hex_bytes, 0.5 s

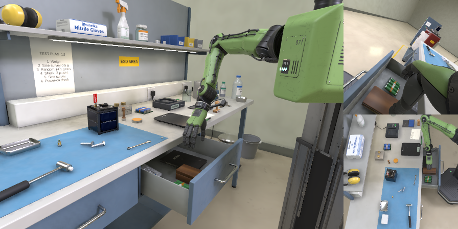R 123 340 831, 3 100 -4, -57 -2 -82, 84, tips 15 -3 124, 21 96 126, 4 96 125, -12 97 122. Camera 532, 1 26 96, 100 -4 0

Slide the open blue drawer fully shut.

8A476B8925368F76EA84280190A8037FF7068018016F880080170D800
